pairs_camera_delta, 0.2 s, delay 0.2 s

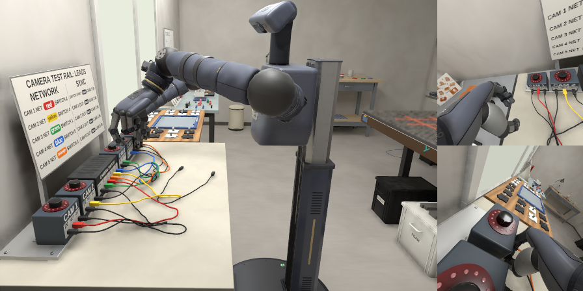R -395 -2 1577, -10 93 36, 4 -36 93, 8, tips 12 36 124, 24 58 126, 8 59 125, -10 43 56, -22 42 51. L -229 -19 832, -6 93 36, 81 -17 57, 33, tips 15 -22 124, 23 -71 125, 6 -71 125, -10 -40 66, -21 -39 59. Base. Camera 544, 1 -95 -31

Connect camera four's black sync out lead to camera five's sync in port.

R: position x=+10 y=-25 z=-8 rotation rx=-0.1 ry=-0.3 rz=-0.2 grip=+17 thumb thumb_x=+1 thumb_y=-11 thumb_z=-1 index index_x=+0 index_y=+11 index_z=-1 middle middle_x=+0 middle_y=+11 middle_z=-1 ring ring_x=+0 ring_y=-1 ring_z=+3 little little_x=+0 little_y=-2 little_z=+2 | L: position x=+0 y=+0 z=+0 thumb thumb_x=+0 thumb_y=+0 thumb_z=+1 index index_x=+0 index_y=+1 index_z=+0 middle middle_x=+0 middle_y=+0 middle_z=+0 ring ring_x=+0 ring_y=+0 ring_z=+0 little little_x=+0 little_y=+0 little_z=-1
